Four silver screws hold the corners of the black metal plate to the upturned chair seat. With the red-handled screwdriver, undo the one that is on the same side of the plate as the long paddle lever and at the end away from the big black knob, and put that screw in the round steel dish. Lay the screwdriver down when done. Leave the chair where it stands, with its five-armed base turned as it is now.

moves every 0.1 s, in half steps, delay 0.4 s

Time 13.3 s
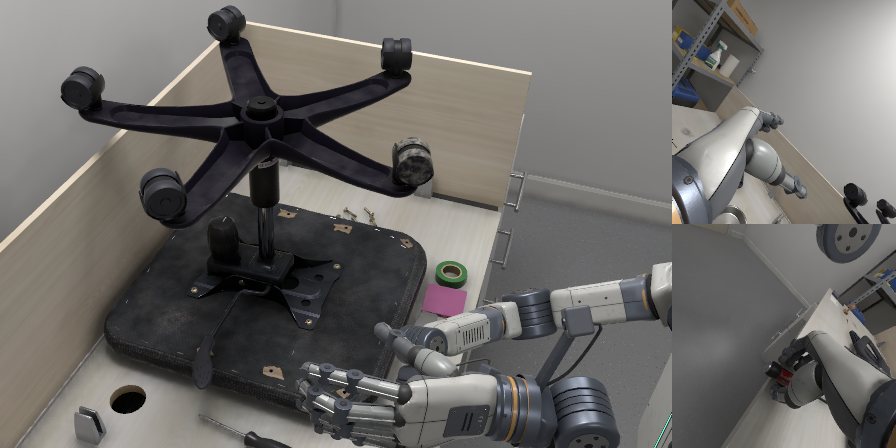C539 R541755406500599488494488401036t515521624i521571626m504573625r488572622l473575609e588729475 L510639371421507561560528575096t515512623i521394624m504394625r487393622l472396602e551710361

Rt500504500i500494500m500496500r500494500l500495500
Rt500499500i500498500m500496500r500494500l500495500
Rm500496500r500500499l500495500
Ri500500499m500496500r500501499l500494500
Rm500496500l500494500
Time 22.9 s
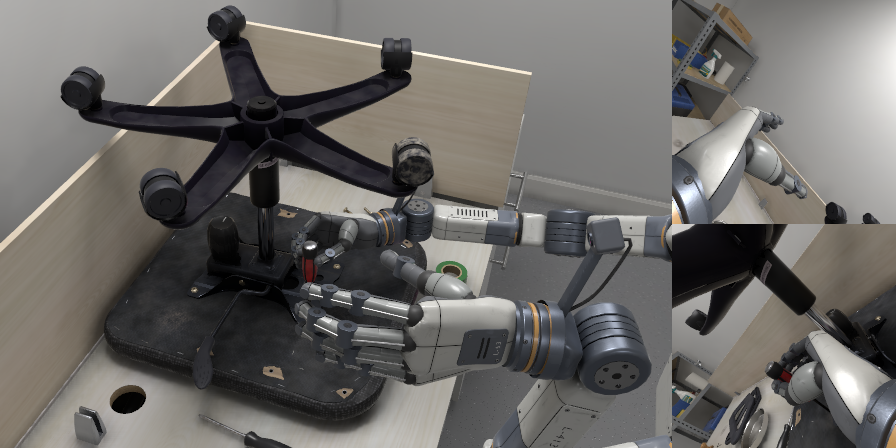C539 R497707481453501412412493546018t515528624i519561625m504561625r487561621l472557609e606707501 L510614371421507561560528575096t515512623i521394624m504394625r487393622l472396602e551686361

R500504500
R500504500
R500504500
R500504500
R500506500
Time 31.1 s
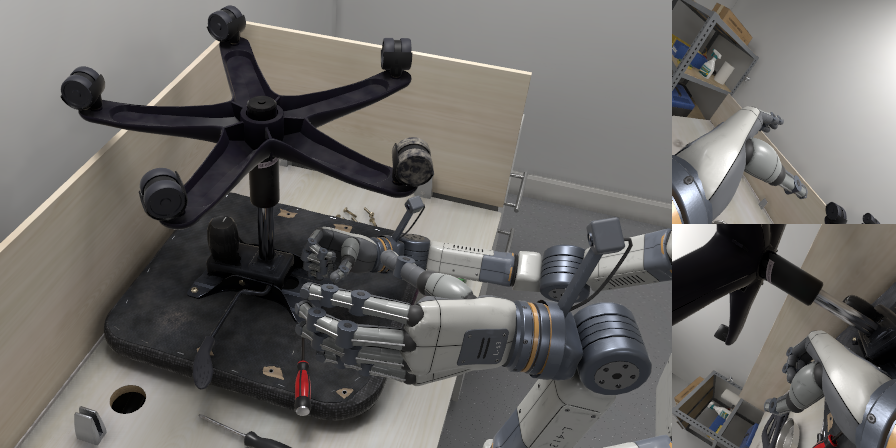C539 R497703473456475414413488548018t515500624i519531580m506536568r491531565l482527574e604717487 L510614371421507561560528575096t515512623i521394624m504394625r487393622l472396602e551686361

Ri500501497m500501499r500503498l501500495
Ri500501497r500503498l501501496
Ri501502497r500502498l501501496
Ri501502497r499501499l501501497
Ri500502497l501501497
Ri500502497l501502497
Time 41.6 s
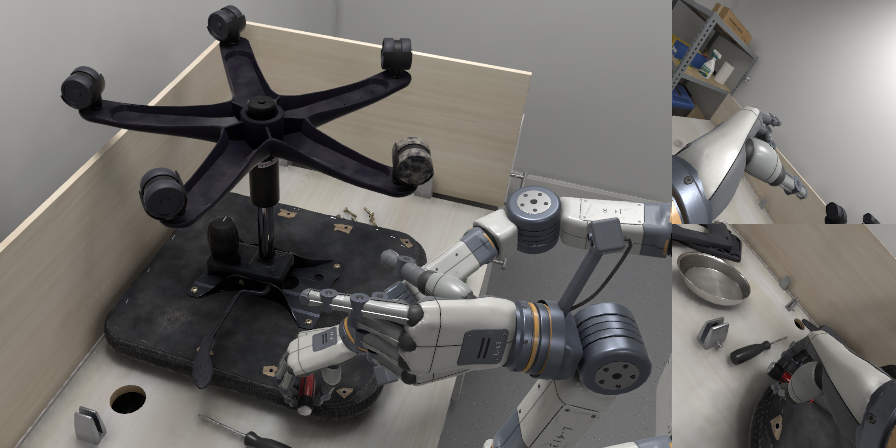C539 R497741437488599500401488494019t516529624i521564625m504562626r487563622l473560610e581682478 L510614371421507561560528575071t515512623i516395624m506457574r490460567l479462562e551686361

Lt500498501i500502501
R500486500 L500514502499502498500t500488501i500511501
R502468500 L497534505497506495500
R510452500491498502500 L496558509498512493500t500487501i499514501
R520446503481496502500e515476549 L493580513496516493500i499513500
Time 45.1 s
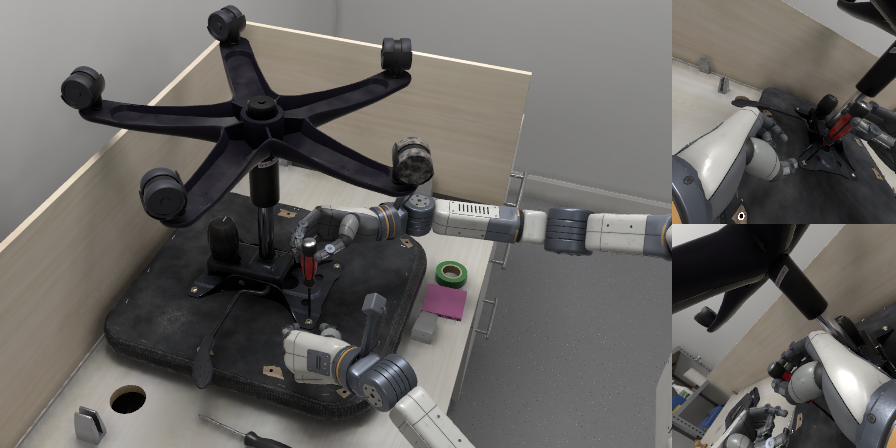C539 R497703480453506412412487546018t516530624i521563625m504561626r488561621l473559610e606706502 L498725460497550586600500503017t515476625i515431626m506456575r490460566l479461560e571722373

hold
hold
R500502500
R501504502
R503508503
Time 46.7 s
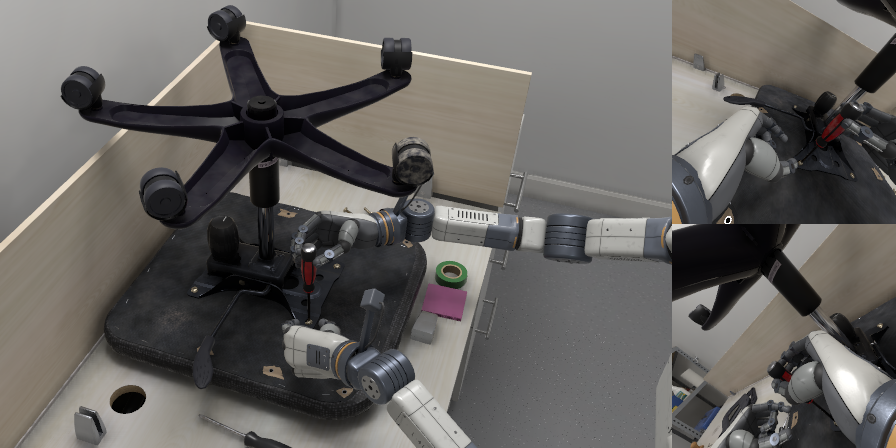C539 R497707481453506412412487546018t516530624i521563625m504561626r488561621l473559610e606708500 L498726463497550587600500504017t515476625i515431626m506456575r490460566l479461560e570720374

R500500500
hold
hold
hold
hold
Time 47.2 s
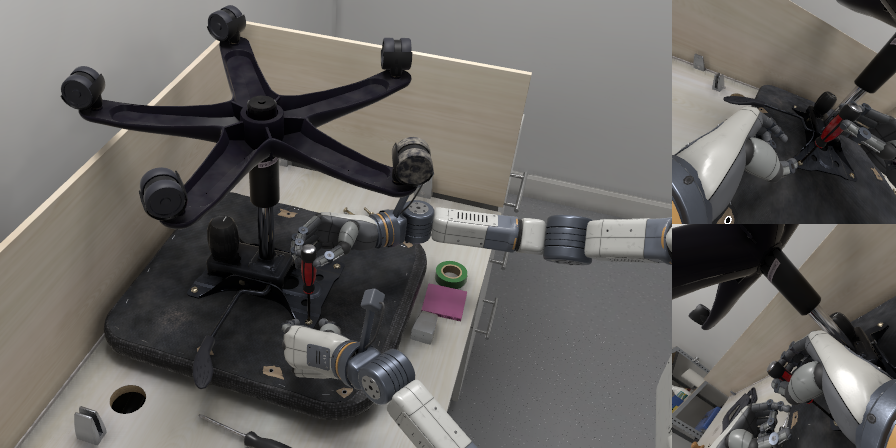C539 R497707480453505412412487546018t516530624i521563625m504561626r488561621l473559610e606709499 L498726463497550587600500504017t515476625i515431626m506456575r490460566l479461560e570720374

hold
L499508514
L499516531
L498520541
L498520541
L498522541
L499522539
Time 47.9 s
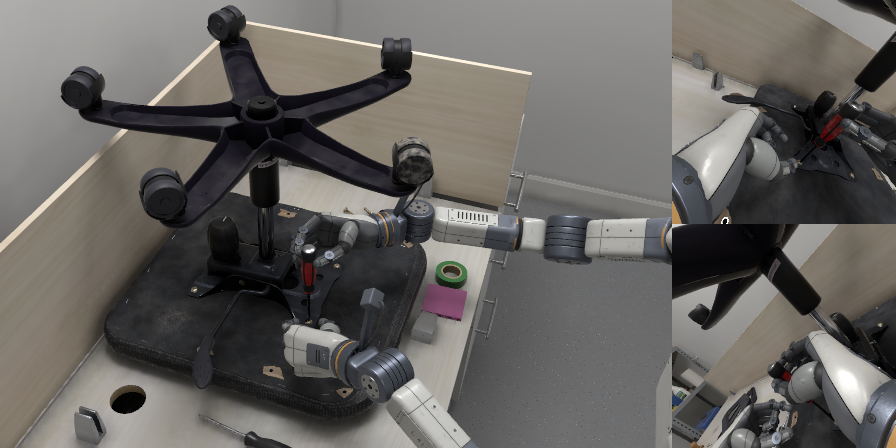C539 R497707480453506412412487546018t516530624i521563625m504561626r488562621l473559610e606709500 L497728465497550587600500503017t515476625i515431626m506456575r490460566l479461560e570720375

L498516533
L498512524
L498510518
L498508516
L500504510
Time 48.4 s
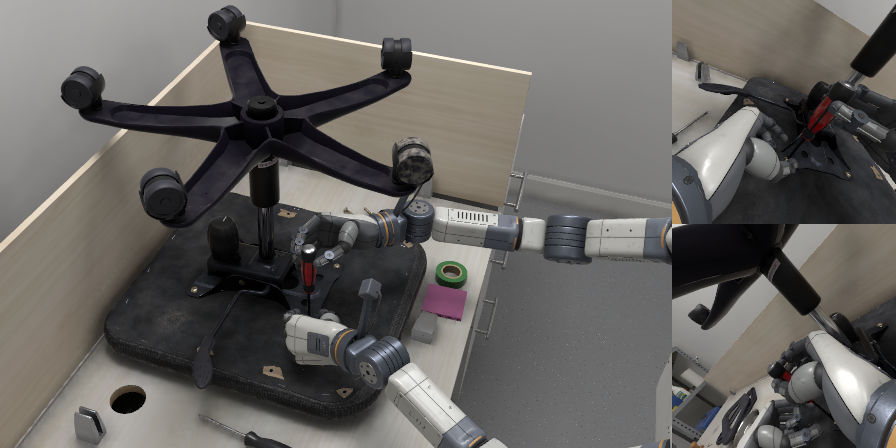C539 R497707480453506412412487546018t516530624i521563625m504561626r488561621l473559610e606709500 L497733476497550587600500503017t515476625i515431626m506456575r490460566l479461560e570719385

hold
hold
L501502504t500494500i500506500
L500502508e494492501
Lt500494500i500506500
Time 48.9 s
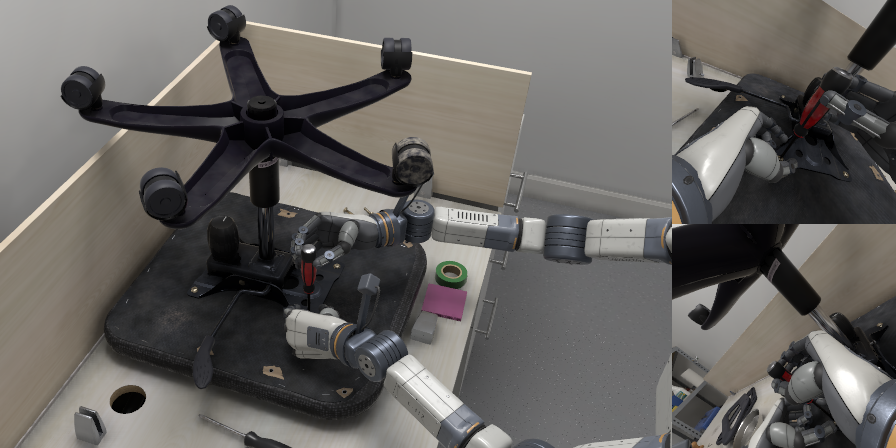C539 R497707480453506412412487546018t516530624i521563625m504561626r488561621l473559610e606709500 L497735480497550587600500504017t515476625i515431626m506456575r490460566l479461560e570717390

Lt500495500i501507500
Lt500496500i501506500
Lt500495500i501507500
Lt500495500i501507500
Lt500495500i501506500
Lt500495500i501506499
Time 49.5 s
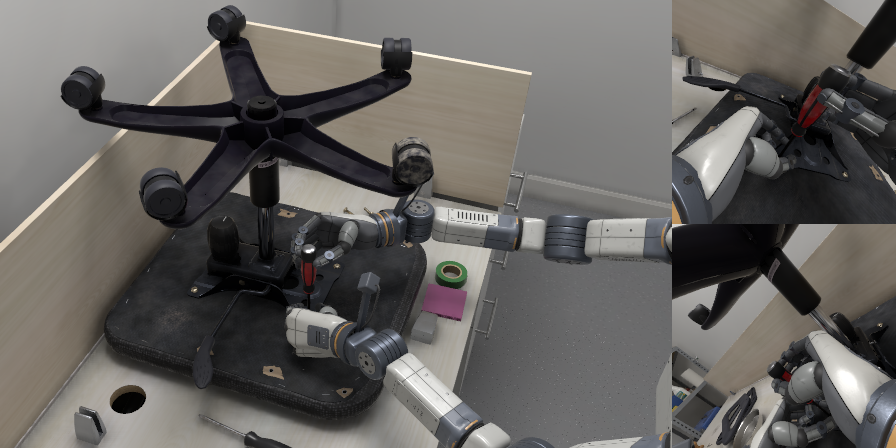C539 R497707480453506412412487546018t516530624i521563625m504561626r488561621l473559610e606709500 L497735481497550587600500504007t515469625i515438626m506457575r490460566l479461560e569716390

Rt498528489m501489495r500497499 Lt500495500i500503499
Lt500495500
Lt500497498i500506498m500500499r500500499l500500499
Lt501493497i502511497m500500497r500500497l500500497
Li502512496
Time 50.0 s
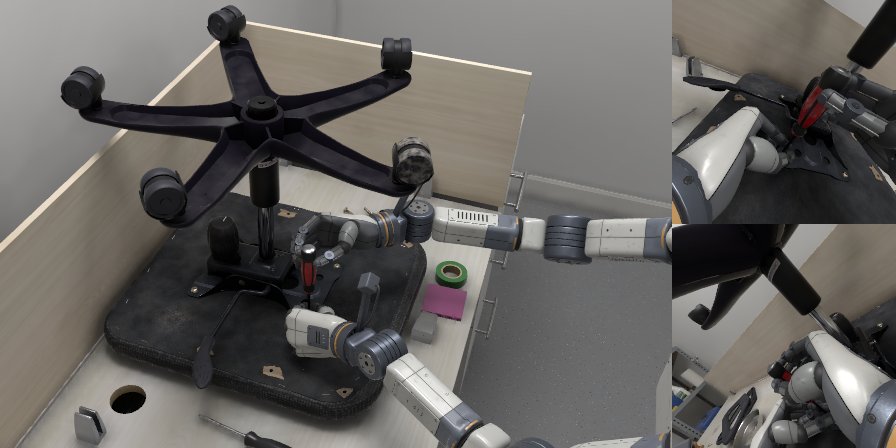C539 R497707480453506412412487546018t516530624i521563625m504561626r488561621l473559610e606709500 L497735481497550587600500504000t515462625i517446626m506457575r490460566l479461560e569716390

L500500500m500500497r500500497l501500497
Lt500494498m500500497r500500497l501499497
Lm500500497
Lm500500497r500500497l500500498
Lm500500497r500499497l500500498
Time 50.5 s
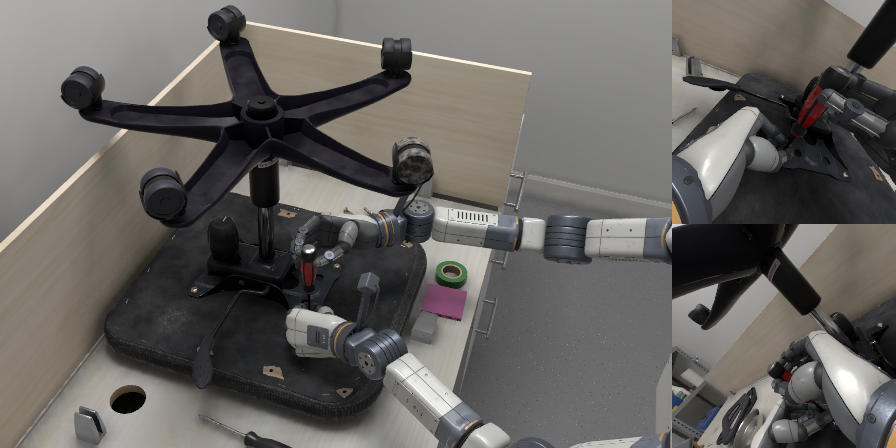C539 R497707480453505412412487546018t516530624i521563625m504561625r487562621l473559610e606709500 L497735481497550587600500504000t516459624i517448626m506456571r490460563l479461556e569716390

hold
Li501508497m500500498l500500498
Lt500498499i501504499m501500500r500501500l501500500
Lt500501500i500499500m500500501r500501501l500500501
Lt500503500i500498500
Lt500505500i499494500r500500501
Lt500508500i498488500m500500503r500500502l500500502
Lt500506500i498487499m500500505l501501503
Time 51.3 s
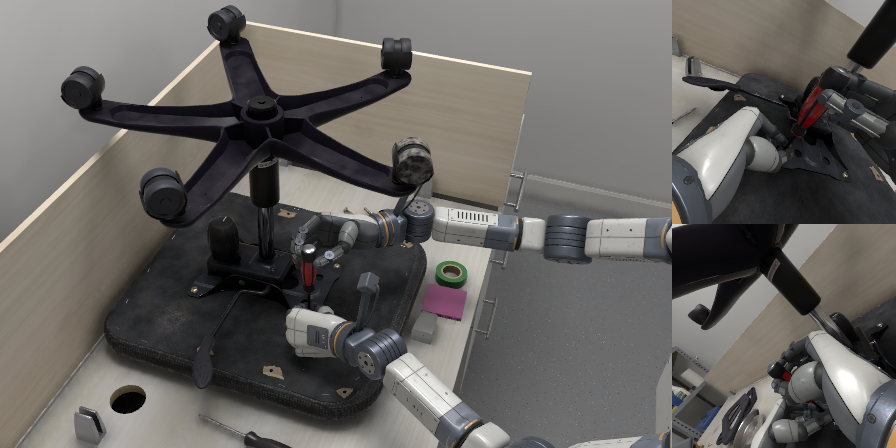C539 R497707480453506412412487546018t516530624i521563625m504561625r487562621l473559610e606709500 L497735481497550587600500504000t515460624i516447626m507456567r490460559l479460553e569716390

Lt500503501m500500505r500500502l501502503
Li500500499r500500502l501501503
Lt500499500m500500502r500500502l500500502
Lr500500502
Li500502500r500500502l500500501
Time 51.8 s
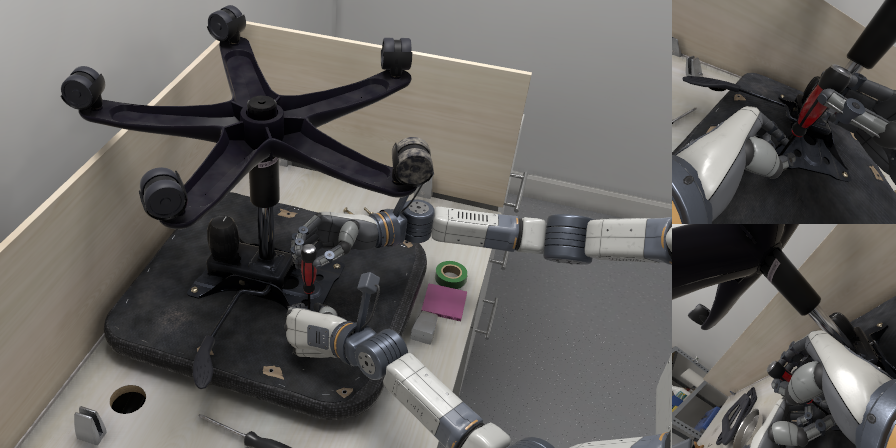C539 R497707480453506412412487546018t516530624i521563625m504561625r487562621l473559610e606709500 L497735481497550587600500504007t515468624i515435625m506456572r490460561l479461556e569716390

Ll500500501
L499500496r500500502
L498500491r500499501
hold
hold
hold
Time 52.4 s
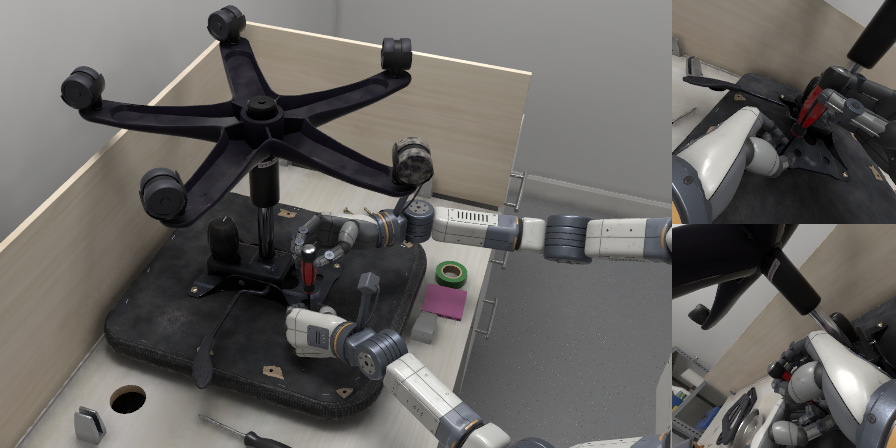C539 R497707480453506412412487546018t516530624i521563625m504561625r487562621l473559610e606709500 L497735481497550587600500504004t515467624i515439626m506456574r490461565l479461559e569716390

Lt500496500i501505500
hold
Lt500496500i501506500
Lt500496500i501505500
Lt499496500i500505500
Lt499499500
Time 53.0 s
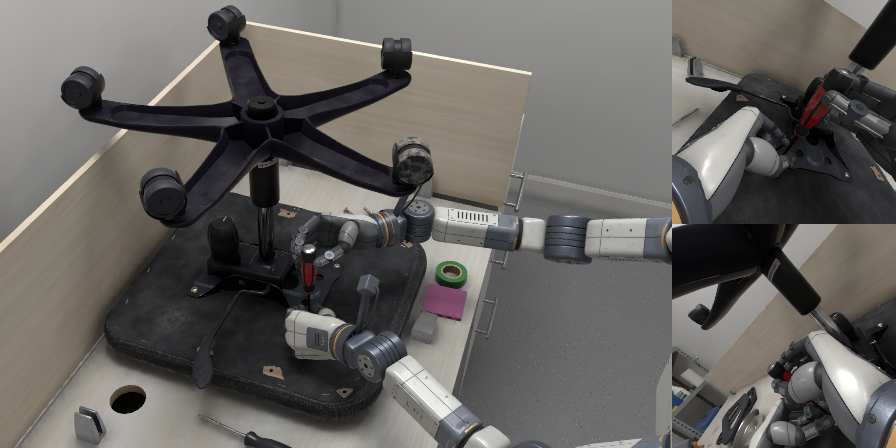C539 R497707480453506412412487546018t516530624i521563625m504561625r487562621l473559610e606709500 L497735480497550587600500504001t515465624i516441626m506456574r491460566l479461559e569716389

Lt500496499i500505498m500500499
Lt501495498i501506497m500500497r500500497l501499498
Lt501492498i501508498
Lm500500497l501500497
Li501508498m500500497r499500497l500500498
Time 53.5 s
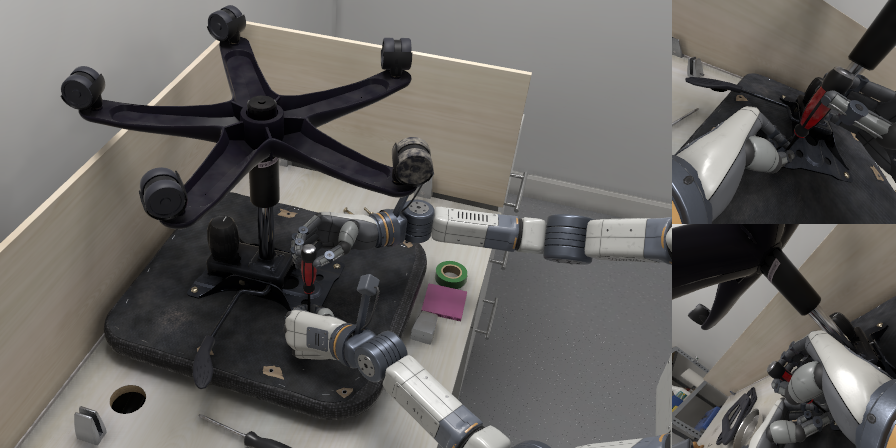C539 R497707480453506412412487546018t516530624i521563625m504561625r487562621l473559610e606709500 L497735480497550587600500504000t515462625i516446626m506456574r491460566l479461559e569716389

Lm500500497l500500498
Lm500500497r500499497l500499498
hold
hold
hold
hold
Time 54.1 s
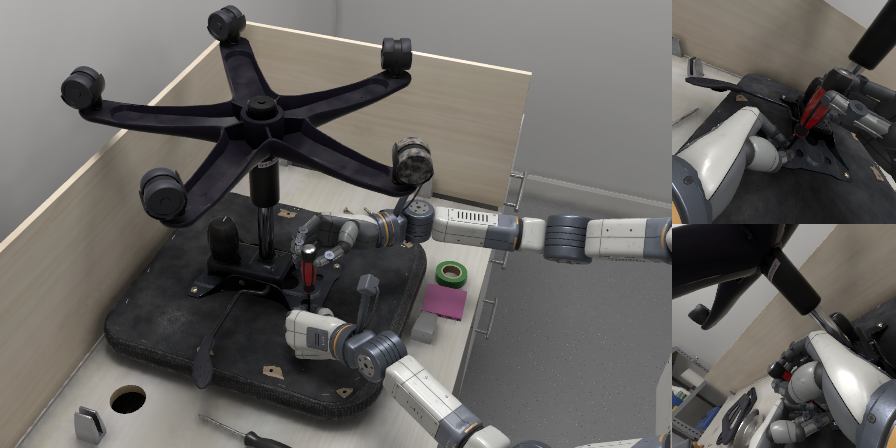C539 R497707480453506412412487546018t516530624i521563625m504561625r487562621l473559610e606709500 L497735480497550587600500504000t515461625i516446626m506456568r490459560l479460555e569716389

hold
Rt498517495i500490497m500493497r500498499
Rt500503500i500498500m500499500r500499500
Rt500498500i500502500m500502500r500502500l500502500
Rt500497500i500504500m500504500r500504500l500504500
Rt500494499i500508500m500508499r500508500l500508500
Rt499481499i500520500m500521499r500516500l500523500
Rt499483500i500517500m500518500r501514501l499519501
Rt499488500i500511500m500513500r500512500l500517499
Rr500508500
hold
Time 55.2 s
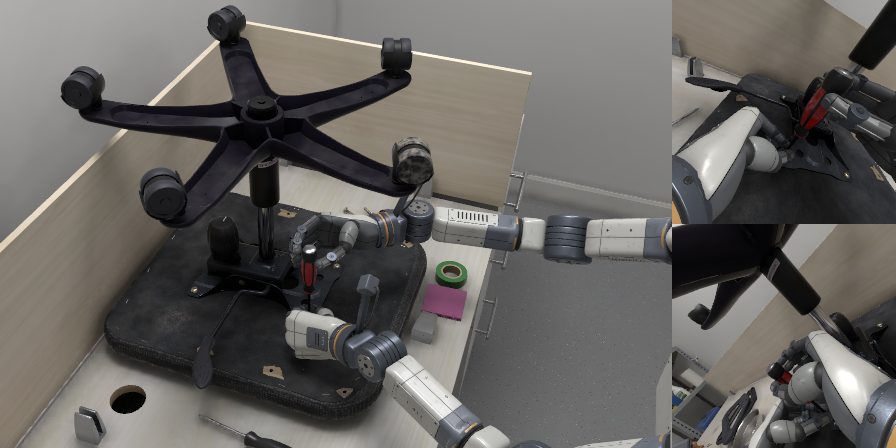C539 R497707481453506412412487546030t516524624i521570625m504568625r487567621l473566610e606709500 L497735480497550587600500504000t515461625i516447626m506456567r491459560l479460554e569716389

Rr500503500
hold
hold
hold
hold
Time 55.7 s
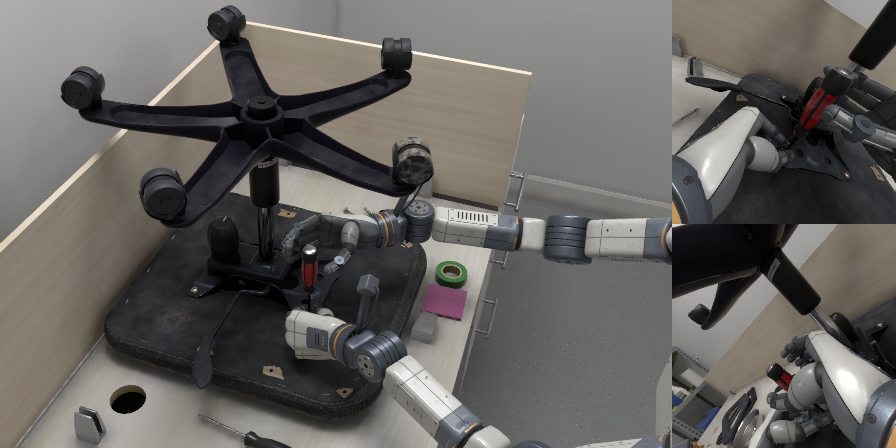C539 R497707480453506412412487546060t515509624i521584625m504584625r487584622l472587609e606709500 L497735480497550587600500504000t515461625i516447626m506456567r491459560l479460554e569716389

hold
R490498481497500497500
R480496462491500494500
R475496451490500491500
R475496451490500491500
R481496460492500492500
R486498472493500494500
R490498481497500497500
R492500484497500497500
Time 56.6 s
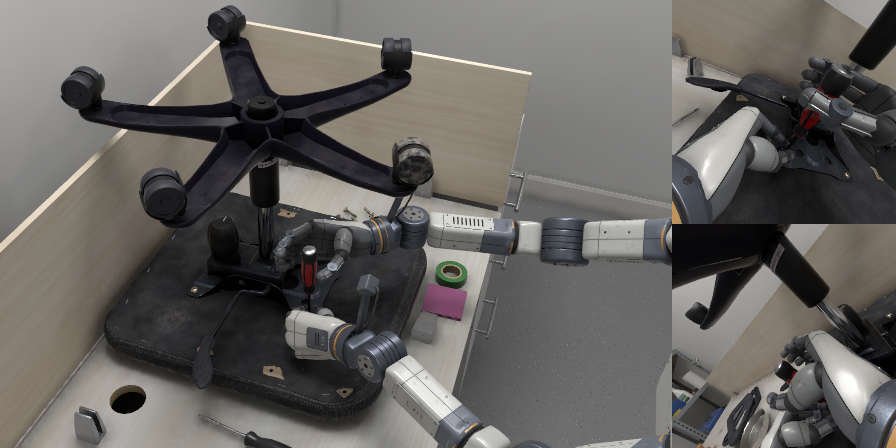C539 R492706473453502412412494547060t515509624i521584625m504584625r487585622l472587609e602708496 L497735480497550587600500504000t515461625i516447626m506456567r491459560l479460554e569716389

R494500490
hold
hold
hold
Rt500489500i500490500m500492500r500490500l498492501
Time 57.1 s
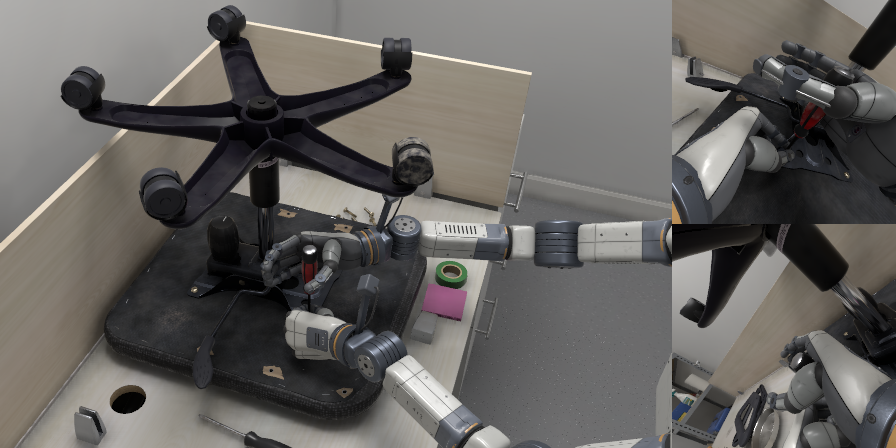C539 R489706466453500412412500547060t515509624i521584625m504584625r487585622l472587609e600707494 L497735480497550587600500504000t515461625i516447626m506456567r491459560l479460554e569716389

Ri502494501m499494502r497492501l498488502
Rt500491500i502487499m500488497r498487498l499488502
Ri502487498m501488497r499487497l500488500
Ri501487497m501488496r501488497l500488500
Ri499488497m501488496r502488496l501488499
Ri499488496m500489495r502489496l502489498
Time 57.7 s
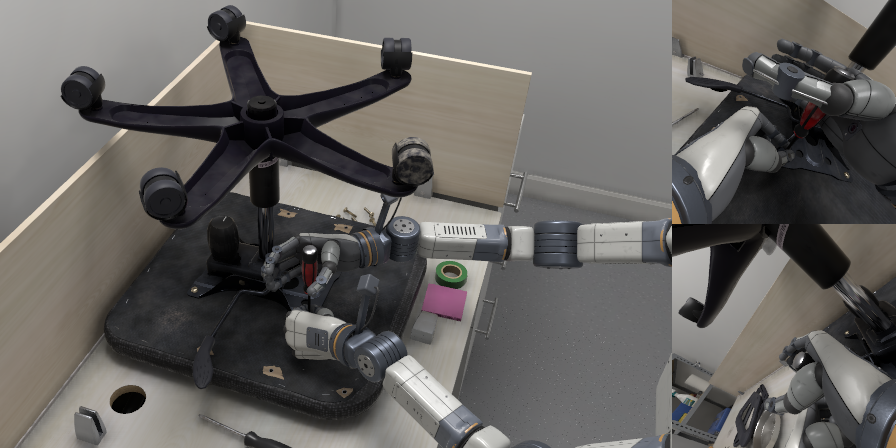C539 R489706466453500412412500547063t515499624i522576626m503577626r485575622l470576611e600707494 L497735480497550587600500504000t515461625i516447626m506456567r491459560l479460554e569716389

Ri498488495m500489494r502489495l504490498
Ri499489495m500489494r501489494l504490497
Ri499489494m501490493r501490494l504490496
Ri499489494m501490493r501490493l504491496
Ri499490493m500491492r501491493l504491495
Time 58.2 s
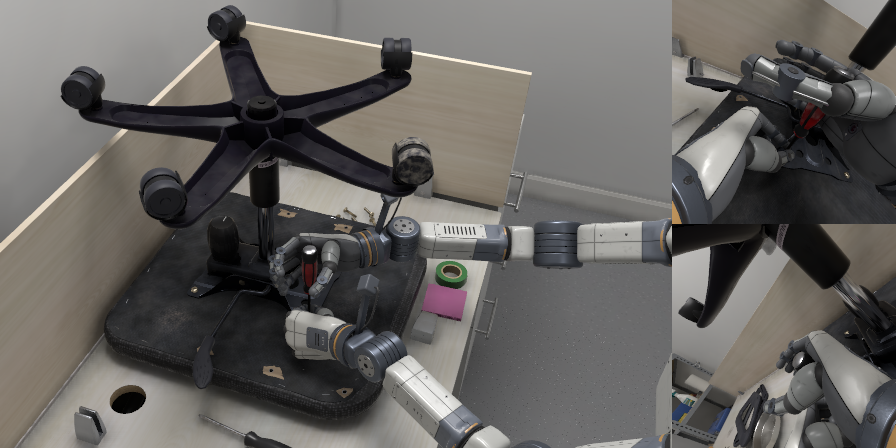C539 R489706466453500412412500547043t515498624i522555620m504558618r488556616l472558609e600707494 L497735480497550587600500504000t515461625i516447626m506456567r491459560l479460554e569716389

Ri499491493m500492495r501491493l502496497
Ri499492493m499492492r501492492l504492494
Ri499494493m500492491r501492492l504492494
Ri499496495m500493491r501493492l504493494
Ri500498496m501494491r501493491l504496495
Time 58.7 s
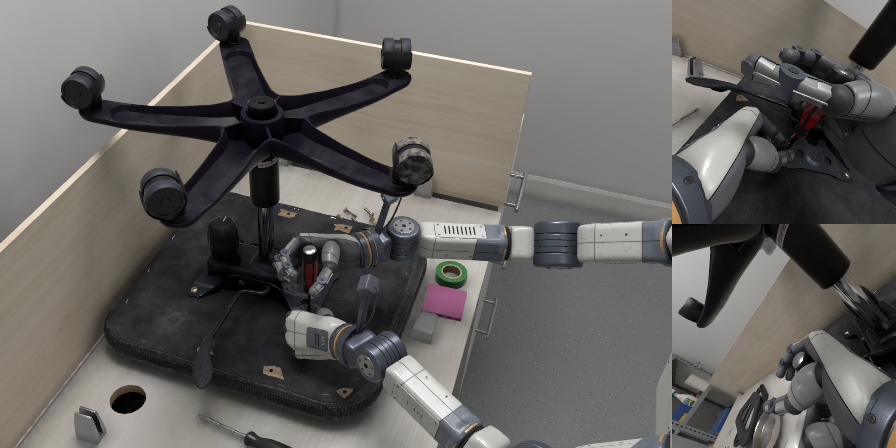C539 R489706466453500412412500547028t515498624i520539610m505542607r489540605l478544603e600707494 L497735480497550587600500504000t515461625i516447626m506456567r491459560l479460554e569716389

Ri500498496m501496492r501494492l503497496
Ri500499496r501496493l502498496
Ri500499496m500499495r500498494l502499497
Ri500499496m500500495l502499497
Ri500499496r500500496l502499497
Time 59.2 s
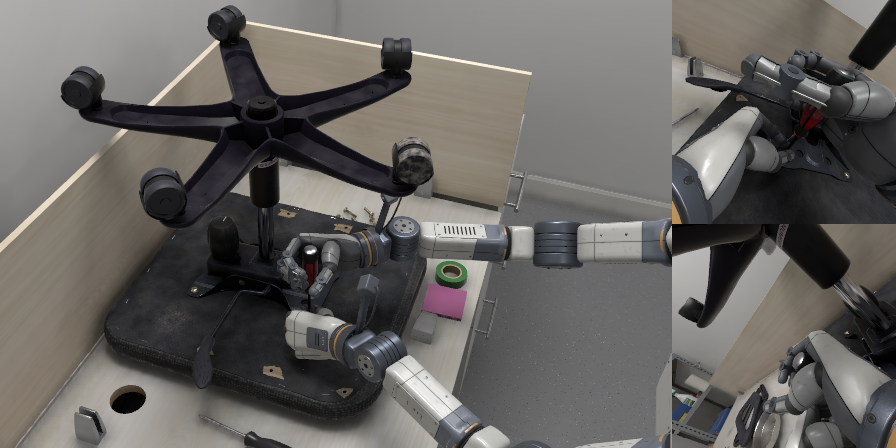C539 R489706466453500412412500547019t515498624i519532602m505532595r491530594l481535596e600707494 L497735480497550587600500504000t515461625i516447626m506456567r491459560l479460554e569716389

Ri500499496m500501496r500500496l502499497
Ri500500496m500501496r500501496l502500497
Ri500500496r500501496l503500497
Ri500500496m500501496r500501496l503500497 Lt501494498i501505498m500500499l500500499
Ri500500496r500501496l502499496 Lt500498499i500502499m500500499l500500499
Ri500500496m500501497r500501496 Lt500501500i500499500m500500501l500500501
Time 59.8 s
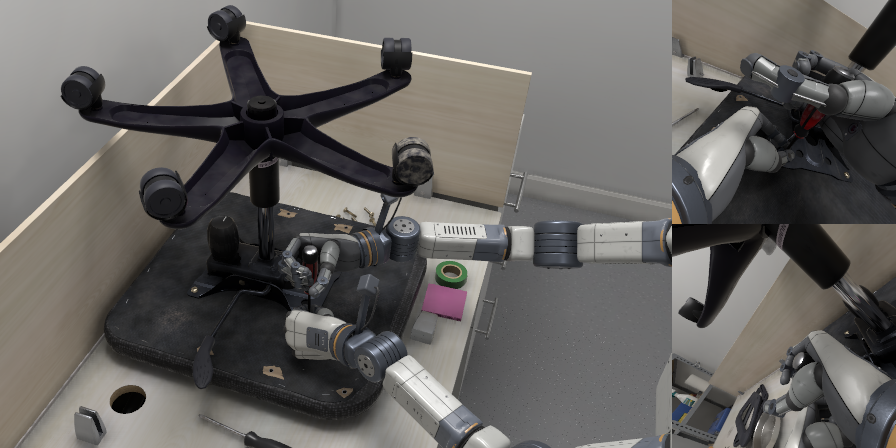C539 R489706466453500412412500547018t515498624i519530593m506532584r491528583l481532589e600707494 L497735480497550587600500504000t515461625i516447626m506456567r491459560l479460554e569716389

Ri500500496m500501499r500501496l502500496 Lt500503500i500497500m500500501l500500501
Ri500500496r500501497l502500496 Lt500505500i499495500
Ri500501496 Lt500514500i498482500m500500502r500500502l500500502
Ri500501497l502500496 Lt500510500i499488500r500501505l501501503
Ri500501497l502500496 Lm500500502l501501504
Ri500501497 Li500500499m500500502r500501504
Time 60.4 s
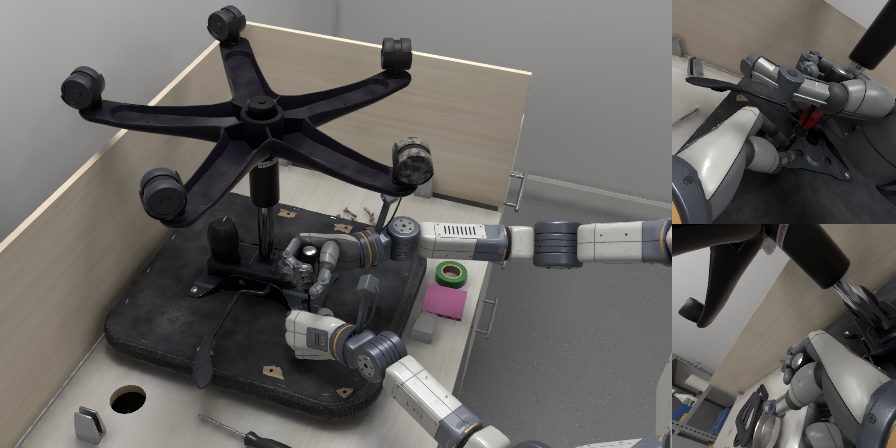C539 R489706466453500412412500547019t515498624i519530587m506533580r491530577l481531584e600707494 L497735480497550587600500504000t515463625i516445626m506456567r491459559l478460554e569716389

Rl502500496 Lm500500502l500500502
Lm500500502
Rl502500496 Lm500500502
Rl501501497 Lm500500502
Rl501501497 Lm500500502r499500501
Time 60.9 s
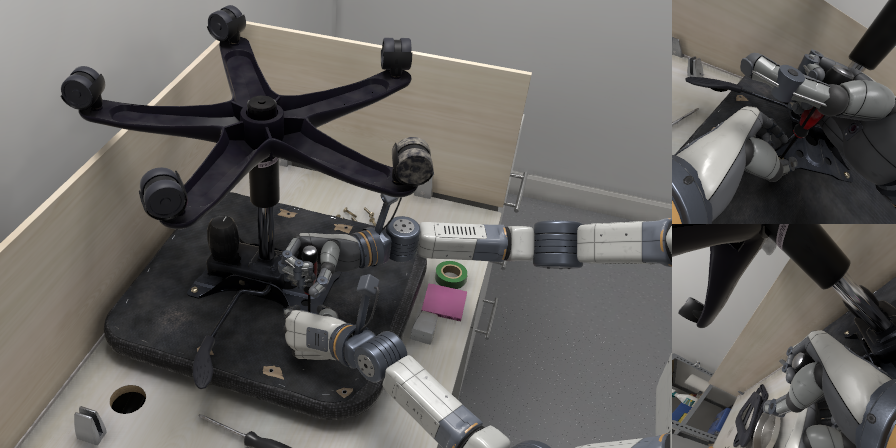C539 R489706466453500412412500547020t515498624i519532581m506534580r492531575l481531579e600707494 L497735480497550587600500504014t515474625i515432625m507456570r491460565l479461559e569716389

Rl501501497 Lm500500502
Rl502501496
L501500496
Rl501501497 L502494484
L501486469
L500480451
L495476435498500500500
L487478425496500499500
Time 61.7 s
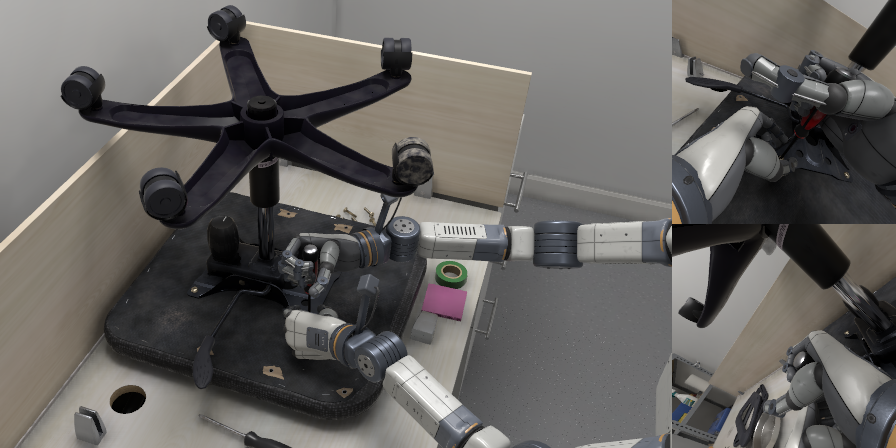C539 R489706466453500412412500547020t515498624i519532581m506534580r492531575l481532572e600707494 L497735479497550587600500504015t515474625i515432625m507457574r490460566l479461559e569717388

L480480423494500499500
L478484421494502501500
L476482422494502501500
L477484426494500501500e487480443
L479486435494500499500
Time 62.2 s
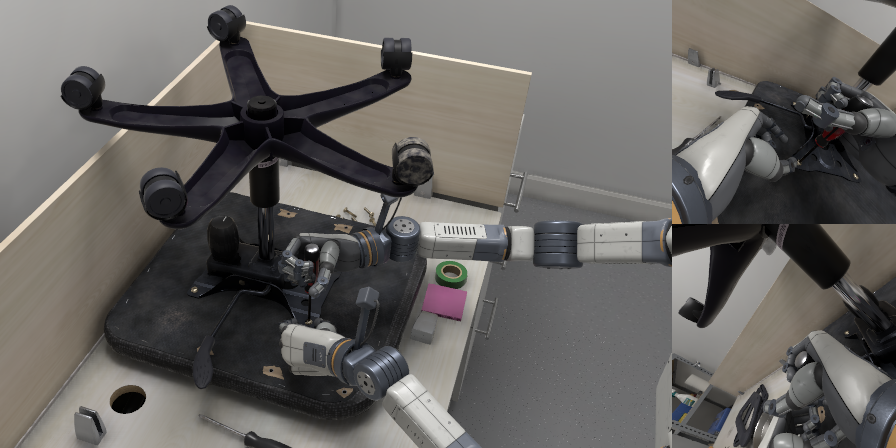C539 R489706466453500412412500547020t515498624i519532581m506534580r492530575l481533570e600707494 L495730463497552585600500504015t515474625i515432625m507457574r490460566l479461559e568718374

L486490449496500499500
L490494465498500500500
L494498482498500500500
hold
hold
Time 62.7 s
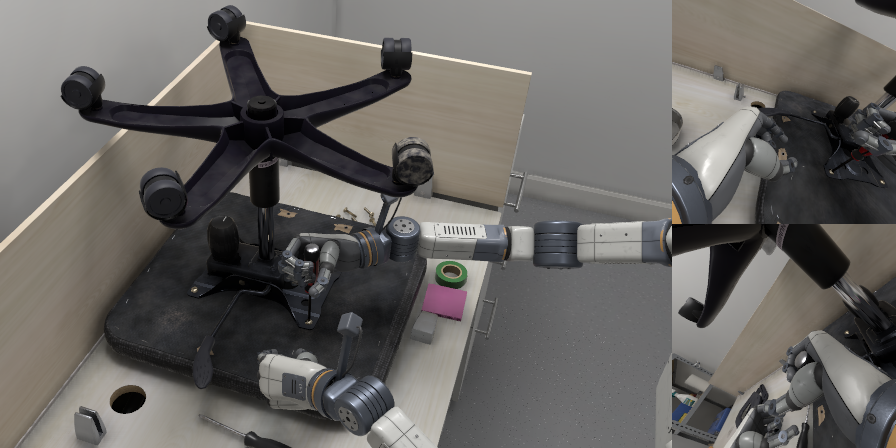C539 R489706466453500412412500547020t515498624i519532581m506534580r492530575l481533570e600707494 L489726444497557582600500504015t515474625i515432625m507457574r490460566l479461559e565714360

hold
R495500505500514500500
R490500508500530500500
R487500511500544500500
R484496517500554502500e498468526
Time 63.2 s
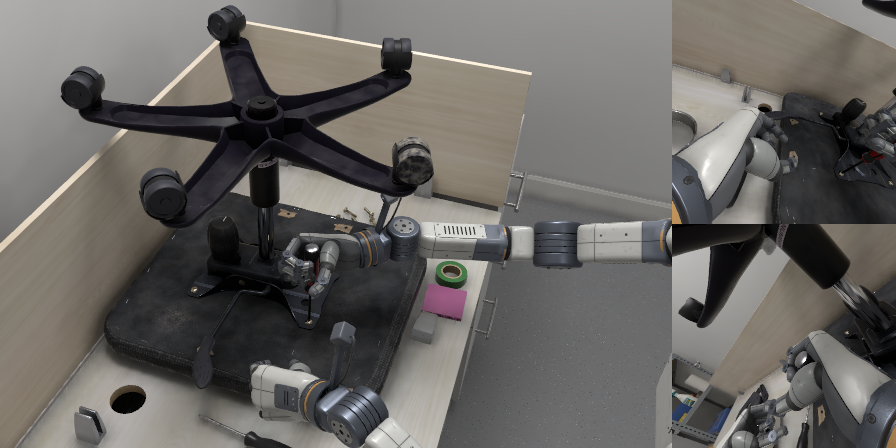C539 R489706466453500412412500547020t515498624i519532581m506534580r492530575l481533570e600707494 L487725440497557582600500504015t515474625i515432625m507457574r490460566l479461559e565714359

R484496525500566502500e484468508
R485502529500574500500e473488477
R487504530500576498500e465506448
R490502531499574498500e458510428
R495502530498570500500e456504417
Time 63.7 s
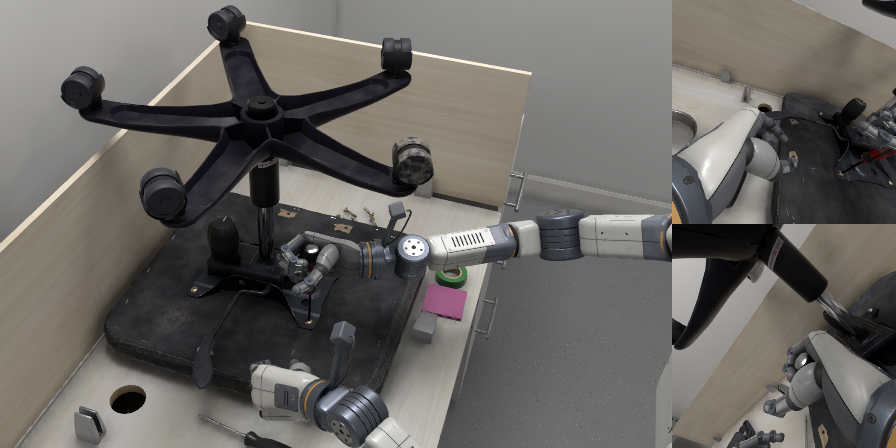C539 R485705470425499434434499575020t515498624i519532581m506534580r492530575l481533570e602705498 L487725440497557582600500504015t515474625i515432625m507457574r490460566l479461559e565714359

R498502526500562500500
R501502521500550500500
R503500515500538500500
R502500509500522500500
hold
